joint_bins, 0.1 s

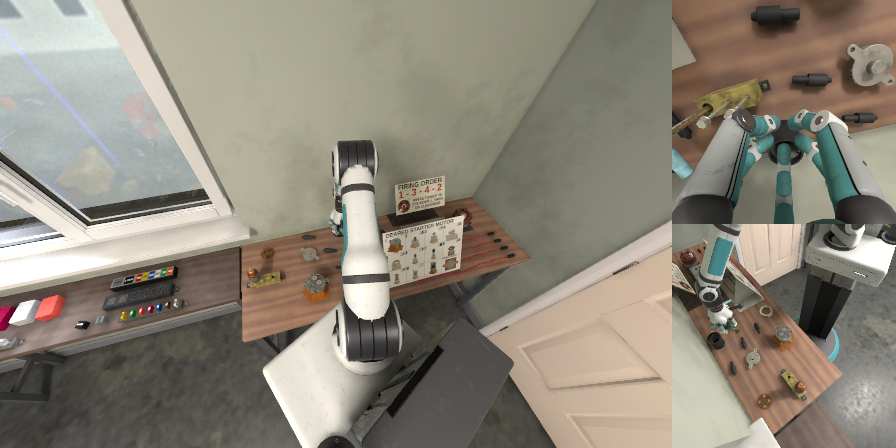R joints 37 56 90 1 34 -33, 521 -339 131, 0 1 -100, 100 -8 0, 27, tips 0 -21 147, 20 -7 147, 12 18 147, -13 18 146, -20 -7 147. Torso joints 866. Base. Camera 2 135 1008, 49 -42 -77, -65 -76 0

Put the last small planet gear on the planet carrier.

132 137 111 126 136 129 44 128 128 128 128 128 128 128 128 128 128 128 128 128 128 128 128 128 128 128
